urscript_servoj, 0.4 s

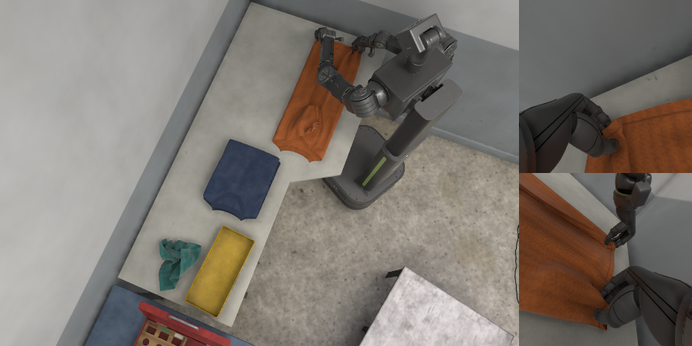R joints -7 26 -18 111 16 -58 10, 425 -185 815, 0 0 -100, 96 28 0, 17, tips 12 25 105, 18 54 106, 3 53 105, -10 49 102, -23 51 92. L joints 47 -5 -62 44 28 -42 18, 589 -87 817, 0 0 -100, -85 53 0, 16, tips 12 -20 105, 18 -47 106, 4 -50 105, -10 -48 102, -23 -50 92. Torso joints 817. Base. Camera -285 960 2825, 24 -15 -96, -61 -79 -3
servoj([-0.1200, 0.4575, -0.3211, 1.9302, 0.2796, -1.0059, 0.1783]) # right
rq_move(202) # right
set_thumb([0.012, 0.025, 0.105]) # right
set_index([0.018, 0.054, 0.106]) # right
set_middle([0.003, 0.053, 0.105]) # right
set_ring([-0.010, 0.049, 0.102]) # right
set_little([-0.023, 0.051, 0.092]) # right
servoj([0.8134, -0.0900, -1.0856, 0.7742, 0.4906, -0.7310, 0.3142]) # left
rq_move(205) # left
set_thumb([0.012, -0.020, 0.105]) # left
set_index([0.018, -0.047, 0.106]) # left
set_middle([0.004, -0.050, 0.105]) # left
set_ring([-0.010, -0.048, 0.102]) # left
set_little([-0.023, -0.050, 0.092]) # left
set_torso([0.817])
set_base([0.000, 0.000, 0.0000])

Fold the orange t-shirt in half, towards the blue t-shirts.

servoj([-0.1179, 0.4569, -0.3226, 1.9207, 0.2816, -1.0040, 0.1764]) # right
rq_move(255) # right
set_thumb([0.012, 0.033, 0.104]) # right
set_index([0.018, 0.045, 0.105]) # right
set_middle([0.003, 0.046, 0.105]) # right
set_ring([-0.010, 0.041, 0.102]) # right
set_little([-0.024, 0.043, 0.092]) # right
servoj([0.8130, -0.0949, -1.0861, 0.7593, 0.4906, -0.7185, 0.3107]) # left
rq_move(255) # left
set_thumb([0.012, -0.023, 0.104]) # left
set_index([0.018, -0.039, 0.104]) # left
set_middle([0.004, -0.042, 0.105]) # left
set_ring([-0.010, -0.040, 0.102]) # left
set_little([-0.023, -0.042, 0.092]) # left
set_base([0.000, 0.000, -0.0002])
